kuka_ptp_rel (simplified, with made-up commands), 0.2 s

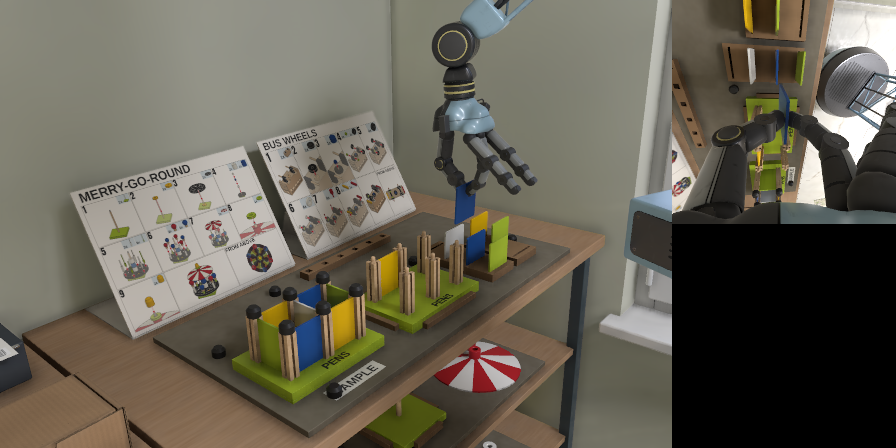R joints 22 48 47 105 -44 54 -156, 676 125 216, -8 -4 -100, -92 -38 9, 0, tips 0 -9 174, 30 126 155, 0 10 177, -30 126 156. Torso joints 620. Camera -377 848 627, 86 -36 -36, -40 -91 -5

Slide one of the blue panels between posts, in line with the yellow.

PTP_REL {A1 -4.03, A2 1.07, A3 0.21, A4 -1.93, A5 0.08, A6 0.99, A7 3.12}
SET_torso({t1 0.9})
